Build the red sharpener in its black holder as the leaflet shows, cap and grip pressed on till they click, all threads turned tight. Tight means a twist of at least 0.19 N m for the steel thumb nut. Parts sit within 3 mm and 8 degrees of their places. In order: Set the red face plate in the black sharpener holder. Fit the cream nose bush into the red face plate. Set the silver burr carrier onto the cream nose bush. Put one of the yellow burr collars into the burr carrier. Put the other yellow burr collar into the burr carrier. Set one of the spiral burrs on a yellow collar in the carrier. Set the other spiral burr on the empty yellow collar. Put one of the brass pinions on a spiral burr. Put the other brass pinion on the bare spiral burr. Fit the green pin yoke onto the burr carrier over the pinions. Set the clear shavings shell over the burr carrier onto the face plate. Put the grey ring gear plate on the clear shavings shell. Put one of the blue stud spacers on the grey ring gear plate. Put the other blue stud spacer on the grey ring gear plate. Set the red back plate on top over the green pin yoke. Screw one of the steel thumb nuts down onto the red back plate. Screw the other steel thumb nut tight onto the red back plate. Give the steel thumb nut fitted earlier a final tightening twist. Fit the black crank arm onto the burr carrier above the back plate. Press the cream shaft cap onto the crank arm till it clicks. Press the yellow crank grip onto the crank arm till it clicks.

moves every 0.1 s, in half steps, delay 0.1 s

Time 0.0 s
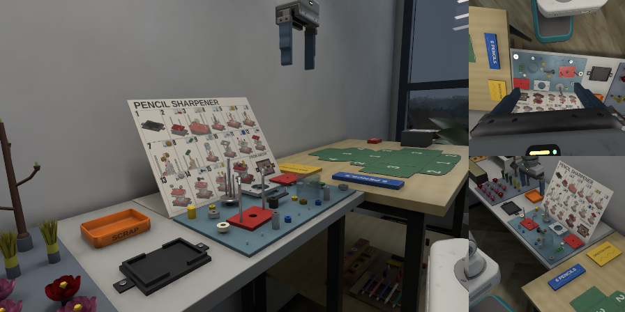C511 R534484399500600500443500418110e591423326

hold
R493514496
R481536488500502500500
R464560481500504500500
R454578473500504500500
R449590470500504500500
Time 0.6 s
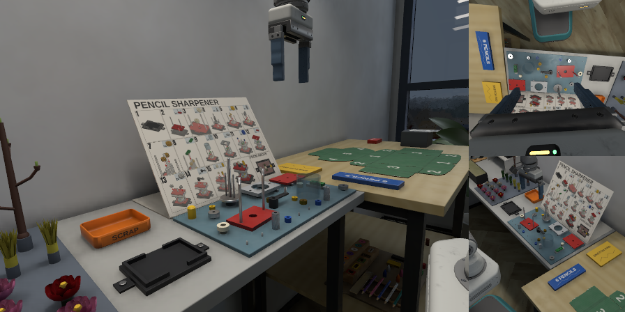C511 R529494396500600500441500419110e590423327

R447594469499506502500
R447594469499506502500
R447594469
R449590470500504500500
R452584471499506502500
